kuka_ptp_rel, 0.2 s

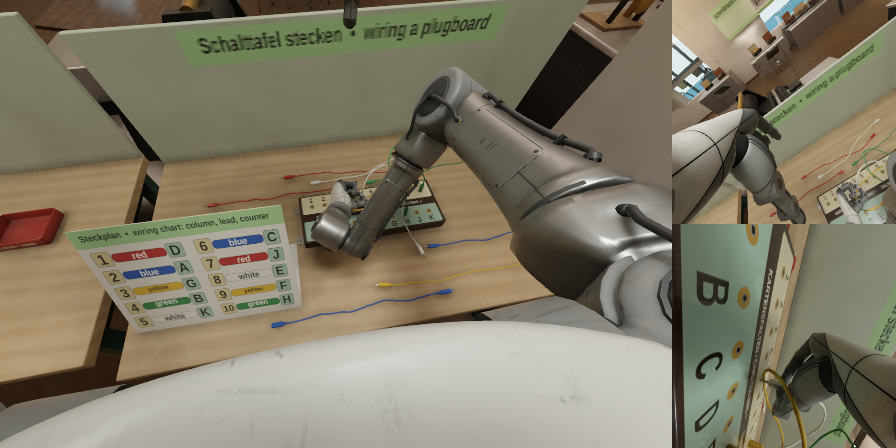R joints 78 23 -132 108 23 -106 89, 575 -177 874, 32 -84 -44, 93 36 -1, 0, tips 18 40 123, 19 61 124, 7 49 68, -11 47 60. L joints 117 32 -69 84 -98 95 -103, 553 -105 1361, 0 0 -100, -100 0 0, 73, tips 9 10 133, 16 -112 134, 6 -47 80, -11 -44 71. Torso joints 813. Base. Head -10 59. Camera 123 -12 1495, 50 -9 -86, -18 -98 0

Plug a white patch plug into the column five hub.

R: PTP_REL {A1 -0.01, A2 1.17, A3 -0.54, A4 0.39, A5 -0.90, A6 0.53, A7 0.06}
L: GRIP(73.8)
